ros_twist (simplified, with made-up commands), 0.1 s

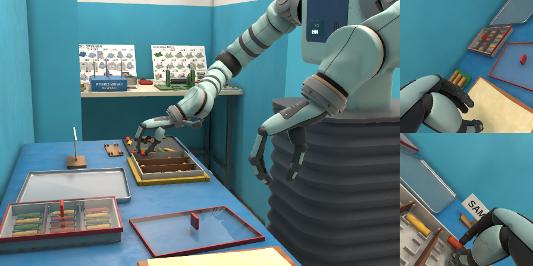R 490 -203 840, 36 0 -93, 93 -3 36, 2, tips 12 29 104, 13 50 105, 5 37 61. L 388 430 963, 0 0 -100, -98 17 0, 22, tips 13 -22 105, 17 -56 106, 3 -57 105. Base. Camera 672 1022 1166, -26 -94 -22, -96 26 2

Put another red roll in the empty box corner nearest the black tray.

right_twist: {linear: {x: 0.010, y: -0.007, z: -0.044}, angular: {x: -0.05, y: -0.08, z: -0.01}}
right_gripper: {position: 0.000}
right_thumb: {thumb_x: 0.000, thumb_y: 0.000, thumb_z: 0.000}
right_index: {index_x: 0.000, index_y: 0.000, index_z: 0.000}
right_middle: {middle_x: 0.000, middle_y: 0.000, middle_z: 0.000}
left_twist: {linear: {x: 0.000, y: 0.000, z: 0.000}, angular: {x: 0.00, y: 0.00, z: 0.00}}
left_gripper: {position: 0.022}
left_thumb: {thumb_x: 0.000, thumb_y: 0.000, thumb_z: 0.000}
left_index: {index_x: 0.000, index_y: 0.000, index_z: 0.000}
left_middle: {middle_x: 0.000, middle_y: 0.000, middle_z: 0.000}
cmd_vel: {linear: {x: 0.000, y: 0.000}, angular: {z: 0.00}}
